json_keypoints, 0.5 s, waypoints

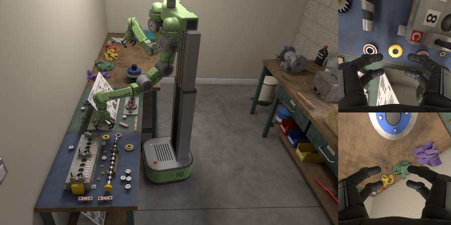R 282 -569 1127, 17 -33 -93, 88 47 0, 52, tips 19 -34 134, 18 34 133, -18 34 134, -18 -34 134. L 544 326 888, -2 -1 -100, 100 -1 -2, 48, tips 18 34 135, 18 -31 131, -18 -31 131, -18 31 131. Base. Camera 483 1741 2023, -22 -78 -58, -97 23 5
{"right": {"points": [261.7, -529.1, 1238.6, 250.3, -585.6, 1127.4, 314.0, -551.8, 1127.1], "thumb": [18.6, -34.3, 133.6], "index": [18.4, 33.8, 133.5], "middle": [-18.4, 33.9, 133.7], "ring": [-18.4, -34.0, 133.7]}, "left": {"points": [546.1, 327.1, 1008.0, 578.5, 325.5, 887.5, 510.0, 326.3, 888.5], "thumb": [18.5, 33.6, 135.3], "index": [18.4, -30.9, 131.4], "middle": [-18.4, -30.8, 131.3], "ring": [-18.4, 30.6, 131.3]}, "base": [0.0, 0.0, 0.000]}

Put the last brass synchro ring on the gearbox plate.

{"right": {"points": [261.0, -529.2, 1239.5, 249.5, -585.6, 1128.2, 313.4, -551.8, 1127.9], "thumb": [18.6, -34.3, 133.5], "index": [18.4, 33.9, 133.4], "middle": [-18.4, 33.5, 133.5], "ring": [-18.4, -32.4, 132.6]}, "left": {"points": [546.8, 325.3, 973.9, 581.2, 324.8, 853.8, 511.6, 325.5, 854.0], "thumb": [18.5, 32.6, 131.3], "index": [18.4, -33.5, 131.8], "middle": [-18.4, -32.8, 131.3], "ring": [-18.4, 32.0, 131.7]}, "base": [-0.1, -0.1, 0.000]}
